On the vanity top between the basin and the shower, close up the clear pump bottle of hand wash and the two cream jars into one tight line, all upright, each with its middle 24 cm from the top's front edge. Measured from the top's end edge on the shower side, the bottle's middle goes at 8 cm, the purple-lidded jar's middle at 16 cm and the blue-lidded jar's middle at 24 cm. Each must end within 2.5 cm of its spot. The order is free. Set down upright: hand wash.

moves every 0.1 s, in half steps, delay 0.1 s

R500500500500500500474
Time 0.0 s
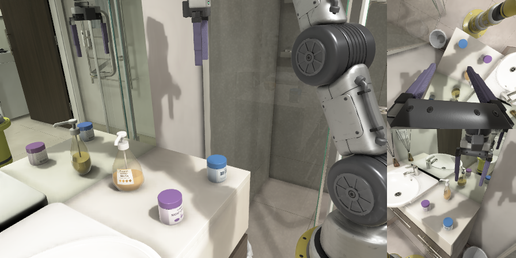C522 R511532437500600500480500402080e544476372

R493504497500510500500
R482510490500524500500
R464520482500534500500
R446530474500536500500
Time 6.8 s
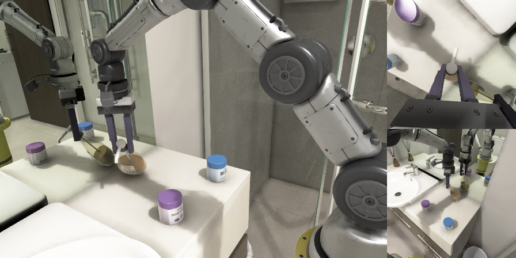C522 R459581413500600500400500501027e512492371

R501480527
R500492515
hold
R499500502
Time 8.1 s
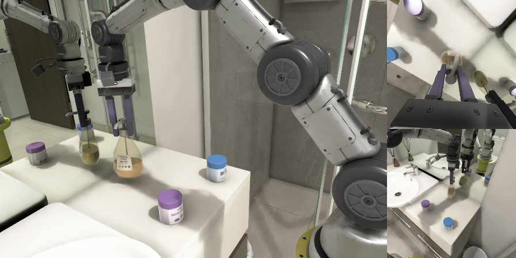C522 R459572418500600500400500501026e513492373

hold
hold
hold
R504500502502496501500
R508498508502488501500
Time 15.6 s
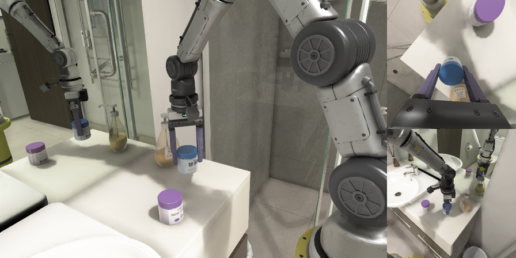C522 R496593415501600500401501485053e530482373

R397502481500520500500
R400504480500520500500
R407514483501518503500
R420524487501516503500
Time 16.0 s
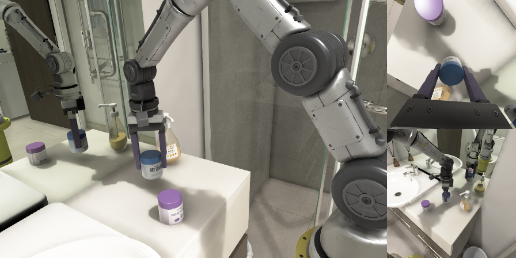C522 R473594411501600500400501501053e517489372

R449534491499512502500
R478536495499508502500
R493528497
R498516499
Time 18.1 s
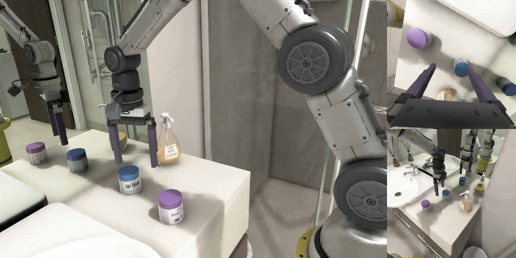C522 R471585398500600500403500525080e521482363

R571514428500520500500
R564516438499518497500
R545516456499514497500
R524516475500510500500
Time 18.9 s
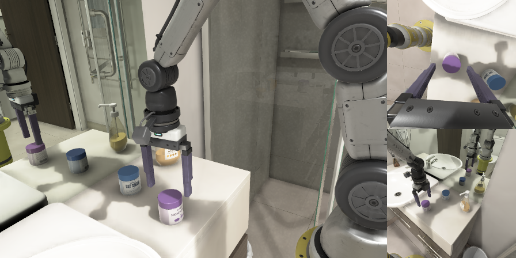C522 R489589380500600500410500544080e532474352

hold
R500516500
R500532500
R500550500
R500560500
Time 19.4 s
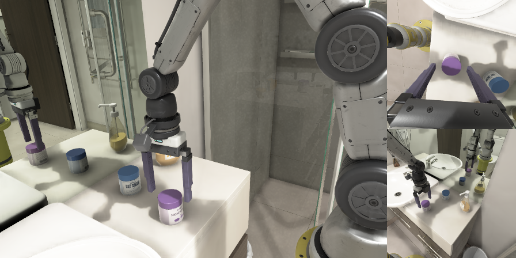C522 R489594380500600500410500544080e530475353

R500546500
R500524500500500500460
R500510500500500500460
R500504500500500500460
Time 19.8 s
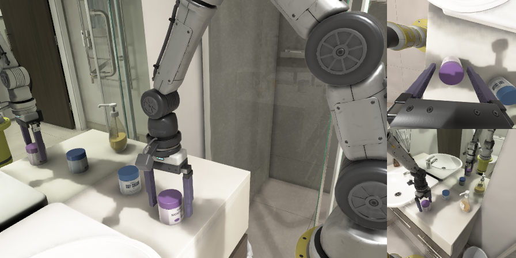C522 R489603380500600500410500544073e524480357

R500502500500500500460
R500500500500500500460
R500500500500500500490
R500498500500500500490
R500488500500500500490
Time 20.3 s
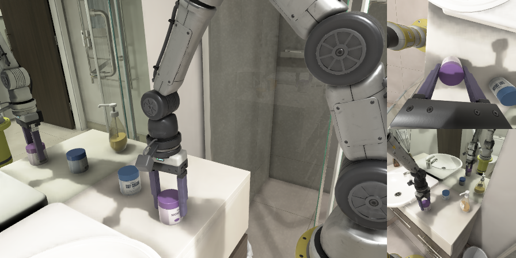C522 R489603380500600500410500544053e524480357

R500476500
R500466500
R500462500
R499474502
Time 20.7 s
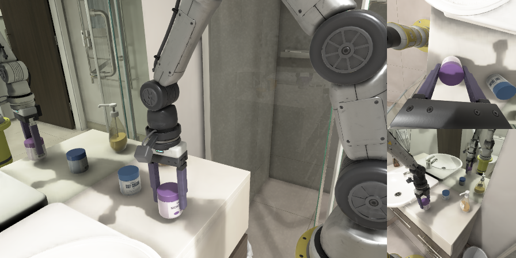C522 R489597380500600500410500544053e527478356

hold
R500498500
hold
R499498502
R499494513500504500500
R497490527500510500500
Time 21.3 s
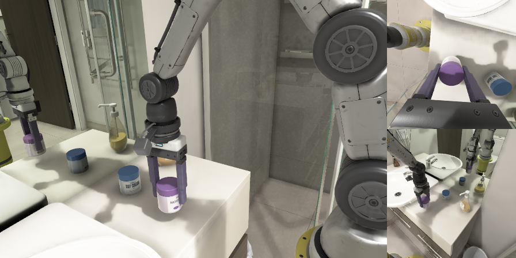C522 R489595380500600500410500544053e529476354

R491490555500514500500
R486494581500516500500
R478498595500518500500
R469500602502520501500
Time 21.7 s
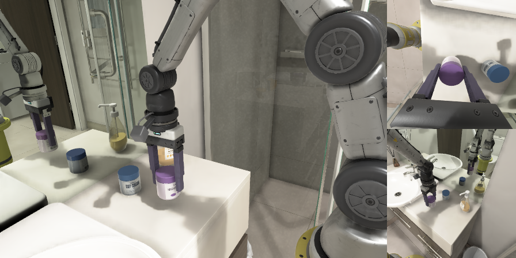C522 R488593391500600500415501553053e528478360

R462502603502520501500
R455504598502520501500
R452512586500518500500
R453522573502516501500
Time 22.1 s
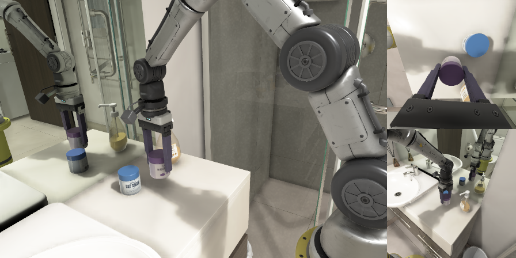C522 R479594414500600500424500565053e521487373

R468534547502512501500
R483538523502508501500
R495530507
R497518501
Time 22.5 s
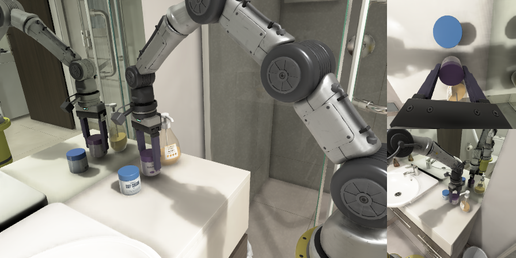C522 R472600425500600500431500572053e515498382

R498508499
R500504500500500500527
hold
hold
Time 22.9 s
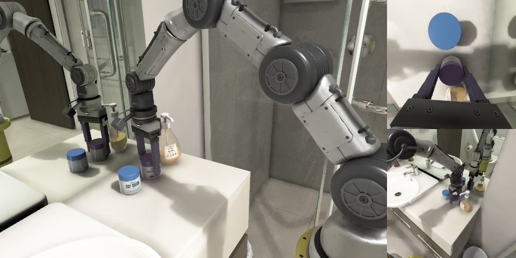C522 R472603425500600500431500572057e514499382

R501500498
hold
hold
hold
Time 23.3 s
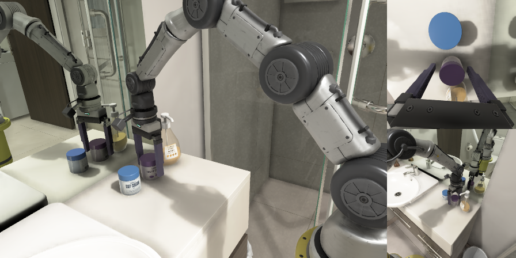C522 R472603425500600500431500572080e514499382

R500490500
R500474500
R499450502
R500434500
R504430491
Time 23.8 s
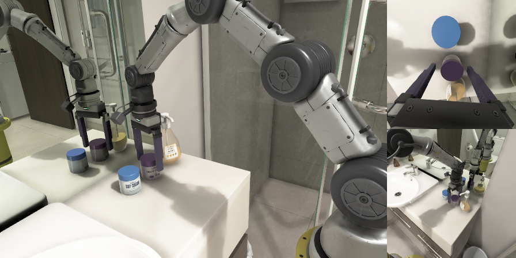C522 R472597425500600500431500572080e516496381

R508434477
R517440457
R524448441
R525458432
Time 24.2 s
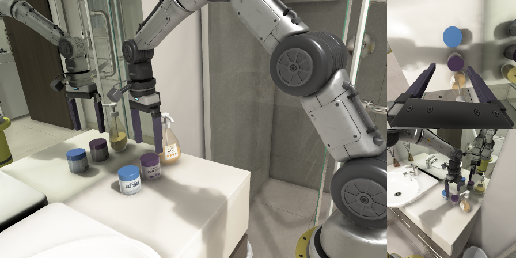C522 R474582420500600501431499573080e521488374

R524466434498500499500
R519478452
R513488471
R506496487
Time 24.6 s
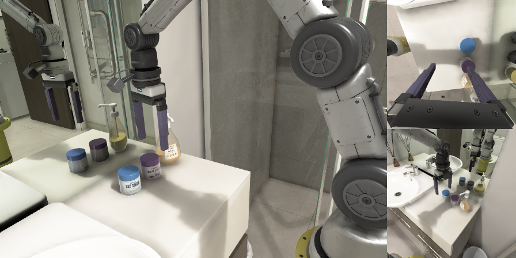C522 R479575407500600500431500572080e528479364

hold
hold
R500500500
hold
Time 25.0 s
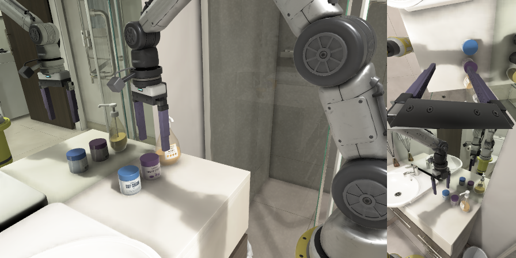C522 R480574405500600500431500572080e528478363

hold
hold
hold
hold
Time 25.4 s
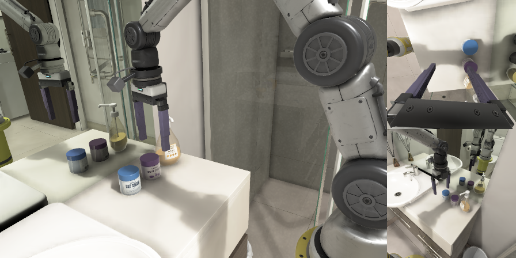C522 R480574405500600500431500572080e528478363

hold
hold
hold
hold
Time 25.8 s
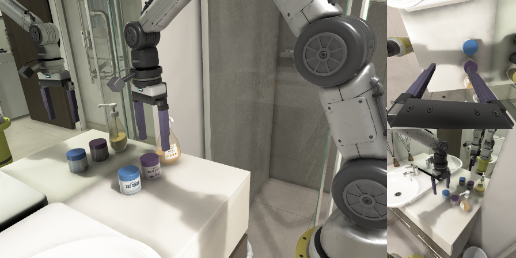C522 R480574405500600500431500572080e528478363

done
